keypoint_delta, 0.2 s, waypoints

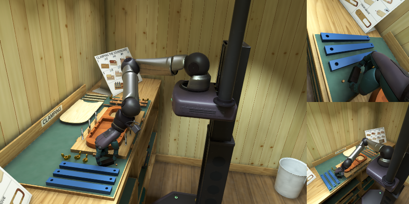R -159 612 776, 0 100 0, -85 0 -53, 29, tips 15 16 124, 15 76 125, 6 44 66, -9 40 59, -21 40 53. Base. Camera 647, 2 41 91, 100 -5 0

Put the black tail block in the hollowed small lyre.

R500496500488501493512501508t501514498i501486498m500500498r499501498l500501498
